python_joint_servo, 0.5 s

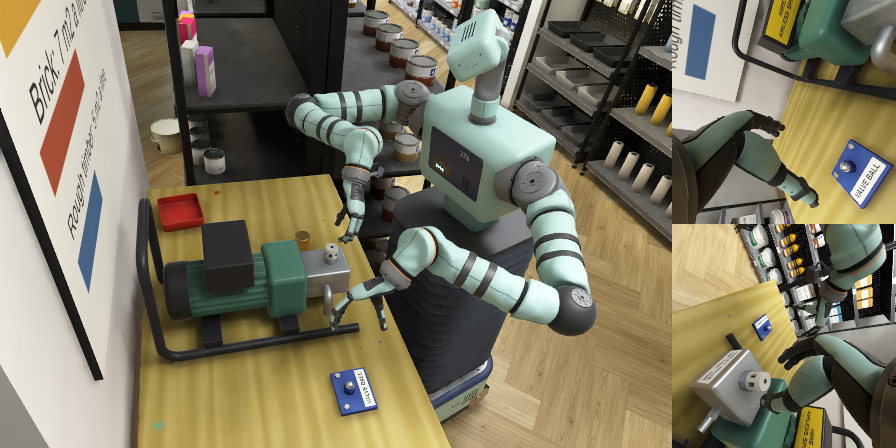R joints 87 41 -60 119 83 -88 44, 459 25 222, 38 -14 -91, 33 95 0, 46, tips 13 10 105, 20 69 105, 5 69 105. L joints 59 68 -42 117 72 -88 53, 555 251 183, 23 30 -92, -89 44 -8, 81, tips 13 10 103, 20 -89 104, 6 -90 105. Torso joints 223. Base. Camera 982 738 963, -45 -63 -63, -85 53 7
right.servo_j([1.524, 0.722, -1.044, 2.080, 1.454, -1.536, 0.762])
right.gripper.move(0.046)
right.move_thumb(0.013, 0.010, 0.105)
right.move_index(0.020, 0.069, 0.105)
right.move_middle(0.005, 0.069, 0.105)
left.servo_j([1.037, 1.188, -0.729, 2.041, 1.250, -1.532, 0.924])
left.gripper.move(0.081)
left.move_thumb(0.013, 0.010, 0.103)
left.move_index(0.020, -0.089, 0.104)
left.move_middle(0.006, -0.090, 0.105)
torso.move(0.223)
base.move(0.000, 0.000, 0.000)

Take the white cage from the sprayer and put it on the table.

right.servo_j([1.530, 0.682, -1.044, 2.063, 1.429, -1.560, 0.788])
right.move_index(0.020, 0.070, 0.105)
left.servo_j([1.038, 1.190, -0.728, 2.043, 1.252, -1.532, 0.924])
